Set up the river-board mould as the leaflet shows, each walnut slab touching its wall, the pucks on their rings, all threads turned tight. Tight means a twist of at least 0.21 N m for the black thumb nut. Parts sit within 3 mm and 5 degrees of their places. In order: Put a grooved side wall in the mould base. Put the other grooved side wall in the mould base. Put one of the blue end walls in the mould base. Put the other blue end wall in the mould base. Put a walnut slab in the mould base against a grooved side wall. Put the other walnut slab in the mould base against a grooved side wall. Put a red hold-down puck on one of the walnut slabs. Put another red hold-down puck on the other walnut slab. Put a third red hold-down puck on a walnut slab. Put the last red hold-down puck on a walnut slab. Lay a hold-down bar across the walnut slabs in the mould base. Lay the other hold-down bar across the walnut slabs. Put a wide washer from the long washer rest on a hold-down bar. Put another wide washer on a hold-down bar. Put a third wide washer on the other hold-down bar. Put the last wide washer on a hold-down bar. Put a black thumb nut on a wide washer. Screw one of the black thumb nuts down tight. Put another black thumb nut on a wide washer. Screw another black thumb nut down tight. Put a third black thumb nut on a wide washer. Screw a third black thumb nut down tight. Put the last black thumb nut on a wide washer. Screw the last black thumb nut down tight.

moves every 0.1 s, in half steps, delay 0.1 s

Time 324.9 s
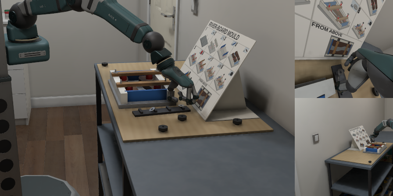C520 R535624592500600500583500444019t517523606i517571607m507544575e440541651

R500514500
R500508500
hold
hold
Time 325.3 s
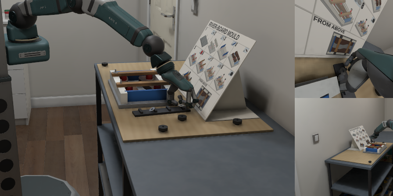C520 R535627592500600500583500444019t517523606i517571607m507544575e441542651

Rt501505500i501495500
hold
hold
Ri500496500
Ri500496500
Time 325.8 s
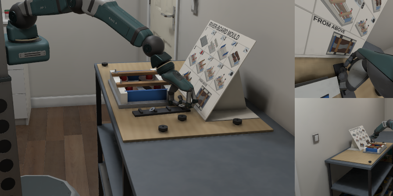C520 R535627592500600500583500444013t517528606i518566607m507544575e441542651

Rt500501500i500496500
Rt500503500i500496500
Rt500499500i500499500
Rt500502499i500498499m500500498
